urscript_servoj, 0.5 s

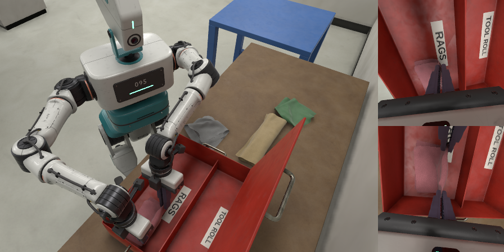R joints 102 34 -96 67 101 -87 -84, 599 -226 70, 9 10 -99, 89 45 12, 4. L joints 113 -11 -114 57 118 -70 -2, 538 -114 70, 19 -10 -98, 89 44 13, 6. Torso joints 286. Base. Camera 888 -237 904, -55 34 -76, 52 86 1
servoj([1.7719, 0.5904, -1.6782, 1.1630, 1.7625, -1.5121, -1.4710]) # right
rq_move(247) # right
servoj([1.9782, -0.1973, -1.9924, 1.0019, 2.0594, -1.2258, -0.0278]) # left
rq_move(243) # left
set_torso([0.286])
set_base([0.000, 0.000, 0.0000])

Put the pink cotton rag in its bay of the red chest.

servoj([1.6896, 0.4688, -1.6838, 0.9741, 1.7412, -1.4914, -1.5418]) # right
rq_move(243) # right
servoj([1.8572, -0.1890, -1.9979, 0.8956, 2.0364, -1.2112, -0.1239]) # left
rq_move(246) # left
set_base([0.000, 0.000, -0.0004])
